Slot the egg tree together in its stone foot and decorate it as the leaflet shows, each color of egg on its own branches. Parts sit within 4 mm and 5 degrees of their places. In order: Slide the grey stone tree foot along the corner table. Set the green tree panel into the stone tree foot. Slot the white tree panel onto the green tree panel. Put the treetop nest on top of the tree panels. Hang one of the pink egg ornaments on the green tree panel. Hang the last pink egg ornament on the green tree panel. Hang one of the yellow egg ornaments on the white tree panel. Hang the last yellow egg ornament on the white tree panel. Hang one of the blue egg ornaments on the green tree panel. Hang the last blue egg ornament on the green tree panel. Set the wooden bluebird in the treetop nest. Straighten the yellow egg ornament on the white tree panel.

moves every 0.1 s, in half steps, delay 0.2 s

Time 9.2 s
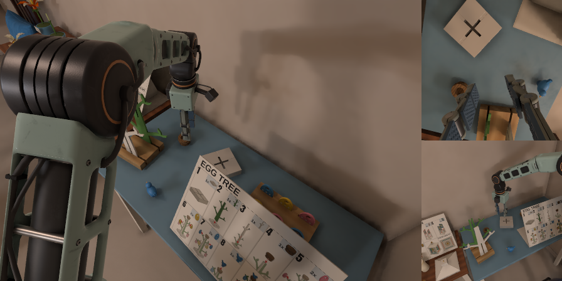C549 R479632379499600501476501403047e465533297

R445422495498530501500
R443420496500526500500
R445422495500522500500
R451430494498516501500
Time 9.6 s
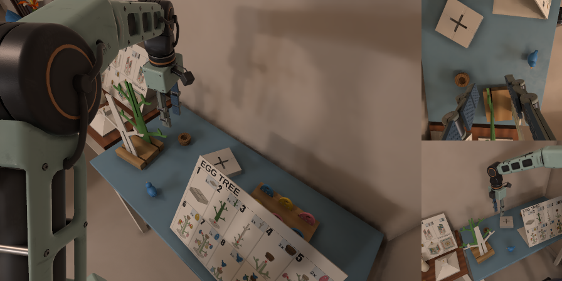C549 R467615378499600501456500410047e458527292

R458442495498512501500
R469456499500508500500
R479468499500504500500
R490484498
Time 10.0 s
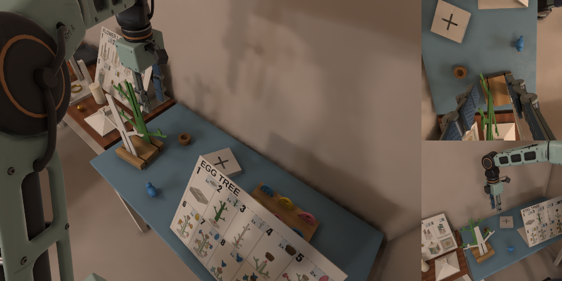C549 R459603378499600501447500415047e455526290

hold
hold
hold
B500501500
B501506500
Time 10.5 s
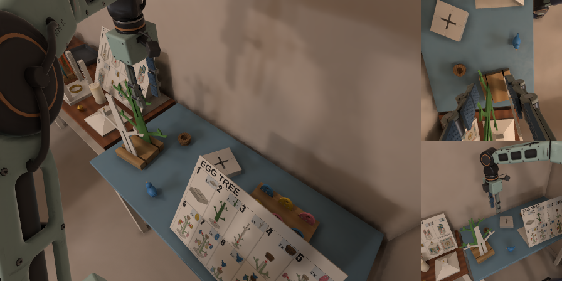C549 R457600377499600501446500416047e454525289

B501512500
B502518500
B502524500
B503528500
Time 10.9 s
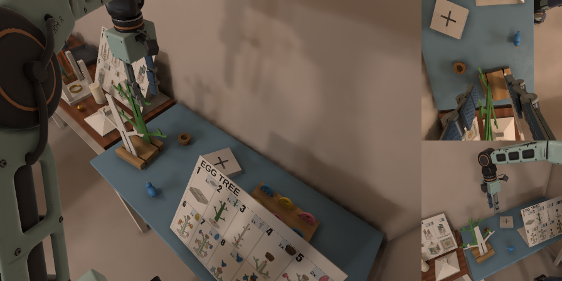C549 R454600381499600501446500416047e451525293

B503532500
B503534500
B503535499
B504534499
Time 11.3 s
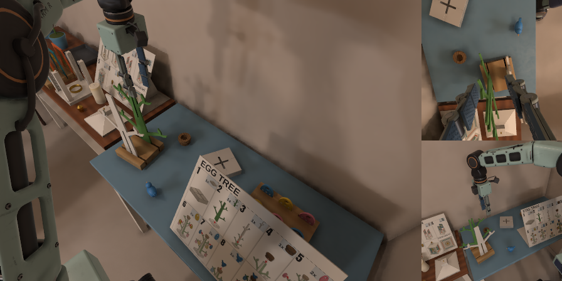C549 R446600392499600501446500416047e443525303

B504533500
B503531500
B502528500
B502523500
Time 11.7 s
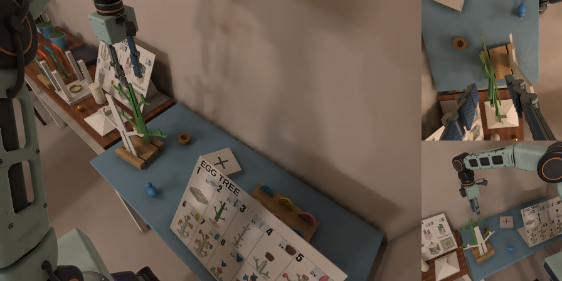C549 R437600403499600500446500416047e434525315

B502517500
B501511500
hold
hold
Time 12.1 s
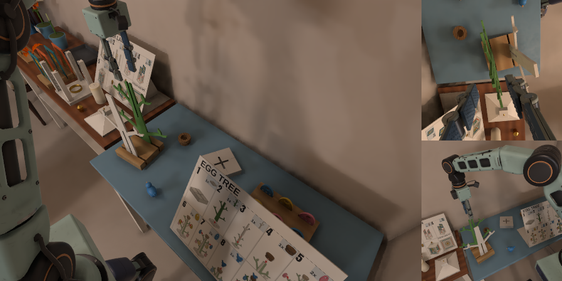C549 R432600410499600500446500416047e429525321

hold
hold
hold
hold
